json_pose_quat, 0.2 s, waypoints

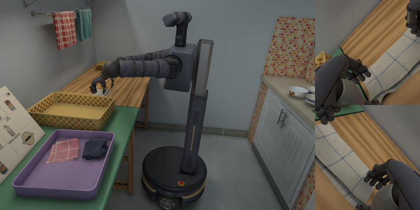R 592 -54 46, 1 0 -100, 92 38 1, 46, tips 15 17 124, 21 78 126, 4 78 126, -13 77 122, -27 80 110. L 569 125 72, 1 0 -100, -100 8 -1, 46, tips 15 -16 124, 21 -78 126, 4 -78 125, -12 -78 122, -28 -81 110. Base. Camera -124 1442 679, 18 -88 -43, -97 -23 5
{"right": {"position": [0.592, -0.054, 0.046], "rotation": [0.002, 0.556, 0.831, 0.003], "gripper": 0.046, "thumb": [0.015, 0.017, 0.124], "index": [0.021, 0.078, 0.126], "middle": [0.004, 0.078, 0.126], "ring": [-0.013, 0.077, 0.122], "little": [-0.027, 0.080, 0.110]}, "left": {"position": [0.569, 0.125, 0.072], "rotation": [0.002, -0.677, 0.736, -0.003], "gripper": 0.046, "thumb": [0.015, -0.016, 0.124], "index": [0.021, -0.078, 0.126], "middle": [0.004, -0.078, 0.125], "ring": [-0.012, -0.078, 0.122], "little": [-0.028, -0.081, 0.110]}, "base": [0.000, 0.000, 0.000]}

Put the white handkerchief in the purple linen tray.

{"right": {"position": [0.593, -0.041, 0.053], "rotation": [0.002, 0.493, 0.870, 0.003], "gripper": 0.067, "thumb": [0.015, 0.006, 0.124], "index": [0.021, 0.087, 0.126], "middle": [0.004, 0.089, 0.126], "ring": [-0.013, 0.089, 0.122], "little": [-0.026, 0.088, 0.110]}, "left": {"position": [0.569, 0.130, 0.098], "rotation": [0.001, -0.677, 0.736, -0.002], "gripper": 0.064, "thumb": [0.015, -0.007, 0.124], "index": [0.021, -0.086, 0.125], "middle": [0.004, -0.086, 0.125], "ring": [-0.012, -0.087, 0.122], "little": [-0.028, -0.088, 0.109]}}
